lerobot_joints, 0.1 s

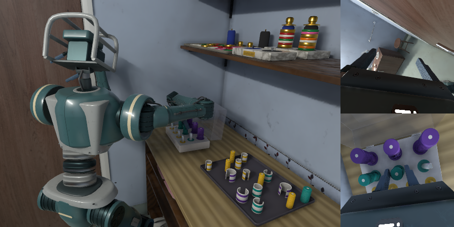R joints 85 42 -93 92 -118 91 105, 552 -273 102, 25 -34 -91, -80 -60 0, 40. L joints 67 -15 -1 115 44 111 107, 243 329 451, -49 75 -44, 45 -22 -87, 110. Torso joints 347. Base. Camera -659 -573 667, 88 30 -36, 32 -95 1
{"right_j1.pos": 85.3, "right_j2.pos": 41.5, "right_j3.pos": -92.5, "right_j4.pos": 91.8, "right_j5.pos": -118.0, "right_j6.pos": 90.8, "right_j7.pos": 104.6, "right_grip.pos": 36, "left_j1.pos": 67.1, "left_j2.pos": -15.2, "left_j3.pos": -0.7, "left_j4.pos": 115.1, "left_j5.pos": 43.7, "left_j6.pos": 110.5, "left_j7.pos": 107.1, "left_grip.pos": 100, "t1.pos": 346.9, "forward.pos": 0.0, "left.pos": 0.0, "turn_left.pos": 0.0}

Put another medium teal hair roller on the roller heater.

{"right_j1.pos": 85.3, "right_j2.pos": 41.5, "right_j3.pos": -92.6, "right_j4.pos": 91.8, "right_j5.pos": -118.1, "right_j6.pos": 90.8, "right_j7.pos": 104.6, "right_grip.pos": 41, "left_j1.pos": 67.1, "left_j2.pos": -15.2, "left_j3.pos": -0.7, "left_j4.pos": 115.1, "left_j5.pos": 43.7, "left_j6.pos": 110.5, "left_j7.pos": 107.1, "left_grip.pos": 100, "t1.pos": 346.9, "forward.pos": 0.0, "left.pos": 0.0, "turn_left.pos": 0.0}
